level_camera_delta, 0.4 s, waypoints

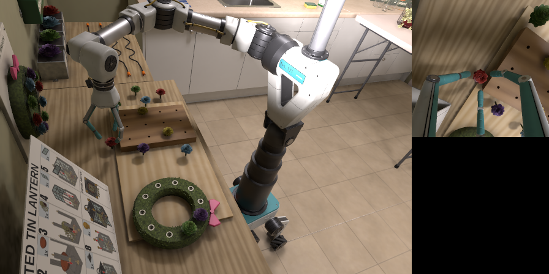R -234 702 703, 0 100 0, 94 0 35, 55, tips 0 -34 200, 29 17 200, -29 17 199. Camera 772, 10 68 72, 99 -14 0

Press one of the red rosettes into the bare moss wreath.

R501526500500500500498t500503500i497499500m502499501
